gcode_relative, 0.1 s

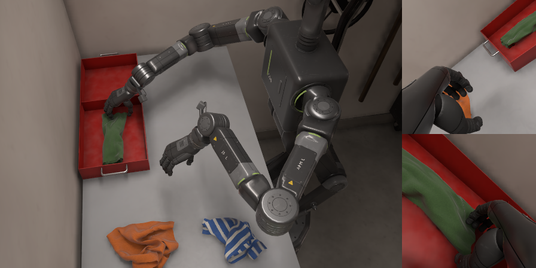R 619 -225 22, 8 0 -100, 99 6 8, 56, tips 15 12 124, 21 83 125, 4 83 125, -13 83 121, -26 82 111. L 426 171 192, 0 0 -100, -100 3 0, 47, tips 15 -16 124, 21 -78 125, 4 -78 125, -13 -78 122, -28 -80 110. Base. Camera 488 869 1234, -12 -61 -79, -98 18 0

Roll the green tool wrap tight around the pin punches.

T2 G91 G1 X0.0 Y0.0 Z0.0 A0.0 B0.0 C0.0 S46.5
